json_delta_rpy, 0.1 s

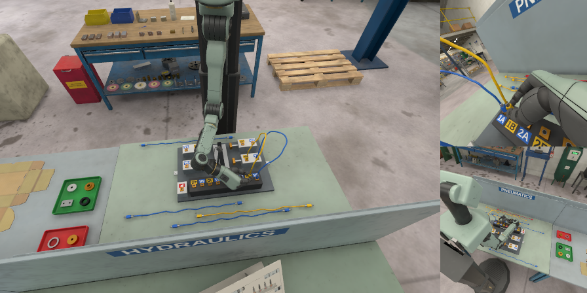R 542 174 124, -43 73 -54, 87 50 -1, 0, tips 19 43 148, 22 70 150, 8 54 76, -14 52 67. Base. Camera 1073 67 1033, -62 -4 -79, -5 100 -1

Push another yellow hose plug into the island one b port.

{"arm": {"position": {"x": 0.3, "y": 0.4, "z": -2.7}, "rotation": {"roll": 0.0, "pitch": 0.5, "yaw": 0.0}}}
